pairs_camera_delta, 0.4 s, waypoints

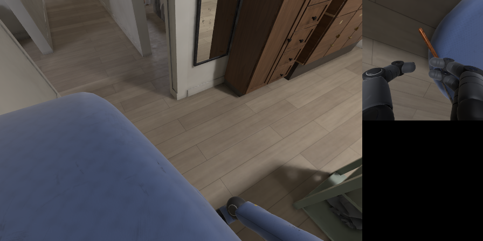R 183 598 949, 0 61 79, -69 57 -44, 29, tips 0 -27 159, 15 25 160, -15 25 160. Base. Head 62 52. Camera 1367, 0 -62 -79

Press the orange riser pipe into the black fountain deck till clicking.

position x=+5 y=+26 z=-10 rotation rx=-0.2 ry=-17.5 rz=-22.0 thumb thumb_x=+0 thumb_y=+0 thumb_z=-1 index index_x=+0 index_y=+0 index_z=+0 middle middle_x=+0 middle_y=+0 middle_z=+0 | base forward=+0 left=+0 turn_left=+0.0 | head pan=-0.1 tilt=+0.0
